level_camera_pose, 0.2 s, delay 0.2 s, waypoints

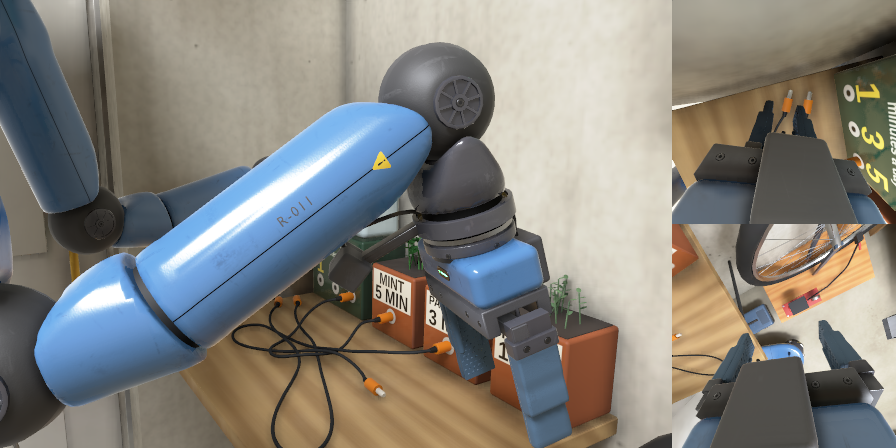R 130 213 413, 29 95 7, 24 0 -97, 94. L -122 332 1103, -5 92 40, 99 0 11, 30. Base. Camera 396, 0 20 98, 100 0 0
R532553353529595507524500403094 L470583526495592540599500511030 B500500500

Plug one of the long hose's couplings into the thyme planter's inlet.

R532553353528596507524500403094 L471587526496592540599500510030
